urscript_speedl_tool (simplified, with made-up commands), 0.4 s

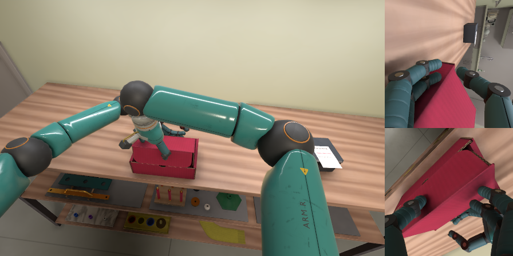R -91 455 372, 3 97 25, -73 -14 67, 73, tips 0 -44 146, 12 51 146, -12 40 146. L -8 499 487, 92 37 -15, 35 -93 -11, 22, tips 0 20 146, 12 -19 146, -12 -19 146. Base. Camera 578, 4 70 71, 100 -6 0

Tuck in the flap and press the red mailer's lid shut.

right: speedl(in_tool([-0.003, 0.011, -0.004, 0.00, 0.00, 0.00]), a=5)
right: rq_move(80)
right: set_thumb([0.000, -0.028, 0.000])
right: set_index([0.000, 0.022, 0.001])
right: set_middle([0.000, 0.025, 0.000])
left: speedl(in_tool([-0.002, -0.010, -0.024, 0.01, 0.15, -0.05]), a=5)
left: rq_move(210)
left: set_thumb([0.000, 0.000, 0.000])
left: set_index([0.000, 0.000, 0.000])
left: set_middle([0.000, -0.002, 0.003])
set_base([0.000, 0.000, 0.000])
